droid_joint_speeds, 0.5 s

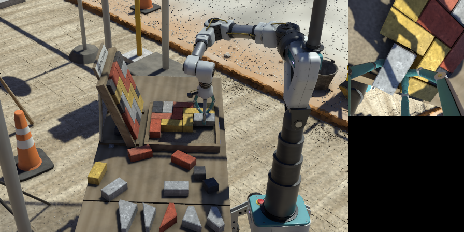R joints 79 41 -91 112 -104 99 -13, 404 -152 916, -3 -22 -97, -9 -97 22, 31, tips 0 -57 200, 5 0 197, -4 0 198. Torso joints 408. Base. Camera 646 1798 2288, -4 -82 -58, -100 5 0

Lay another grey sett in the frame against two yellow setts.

[-0.02, 0.00, -0.01, -0.01, -0.02, -0.02, 0.00, 0.82, 0.000, 0.000, 0.000, 0.000, 0.000, 0.000, 0.000, 0.000, 0.000, 0.000, 0.000, 0.000, 0.000]
